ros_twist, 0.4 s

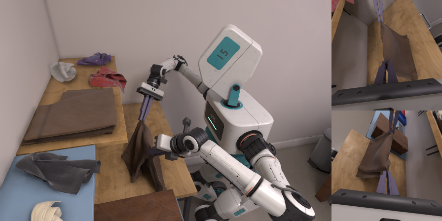R 476 -89 967, 39 62 -68, 85 4 53, 5. L 464 148 966, 45 -57 -69, -85 -4 -52, 7. Base. Camera 546 756 1575, -18 -81 -55, -98 20 3

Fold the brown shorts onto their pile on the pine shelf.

right_twist: {linear: {x: 0.000, y: 0.001, z: 0.004}, angular: {x: 0.00, y: 0.00, z: 0.00}}
right_gripper: {position: 0.005}
left_twist: {linear: {x: 0.000, y: 0.001, z: 0.004}, angular: {x: -0.01, y: -0.02, z: 0.00}}
left_gripper: {position: 0.004}
cmd_vel: {linear: {x: 0.000, y: 0.000}, angular: {z: 0.000}}
